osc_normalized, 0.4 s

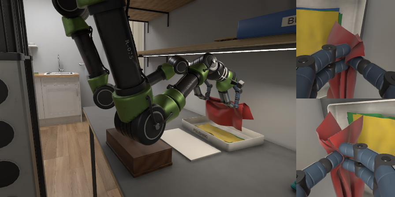R 657 -86 974, 49 -3 -87, -87 4 -49, 0, tips 0 -12 144, 12 0 145, -12 1 146. L 667 86 976, 50 -2 -87, 87 -5 50, 0, tips 0 9 144, 12 -3 146, -12 -2 146. Base. Camera 6 -589 1147, 44 88 -20, 90 -45 1

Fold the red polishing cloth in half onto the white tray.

[0.052, 0.012, -0.019, 0.000, 0.000, 0.000, 1.00, 0.000, 0.000, 0.000, 0.000, 0.000, 0.000, 0.000, 0.000, 0.000, 0.052, 0.012, -0.019, 0.000, 0.000, 0.000, 1.00, 0.000, 0.000, 0.000, 0.000, 0.000, 0.000, 0.000, 0.000, 0.000, 0.000, 0.000, 0.000]
